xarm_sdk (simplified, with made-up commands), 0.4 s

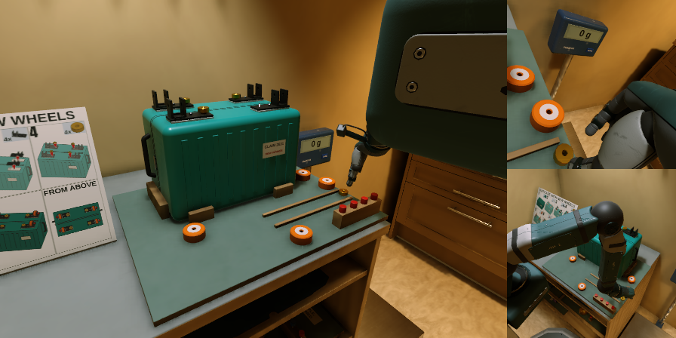R 410 -318 68, 19 10 -98, 48 -88 0, 19, tips 15 23 124, 15 71 126, 6 43 74. Base. Camera 57 334 399, 69 -60 -41, -65 -76 1
arm.set_servo_cartesian([410.0, -318.4, 68.1, -179.9, -12.5, 28.5])
arm.set_gripper_position(169)
arm.move_thumb(14.6, 22.9, 124.2)
arm.move_index(15.1, 70.6, 125.6)
arm.move_middle(6.2, 43.3, 74.4)
base.move(0.0, 0.0, 0.0)

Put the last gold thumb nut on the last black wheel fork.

arm.set_servo_cartesian([419.2, -313.2, 46.9, -179.9, -12.5, 29.5])
arm.set_gripper_position(171)
arm.move_thumb(14.5, 22.7, 124.6)
arm.move_index(15.0, 70.9, 125.6)
arm.move_middle(6.1, 43.5, 73.6)
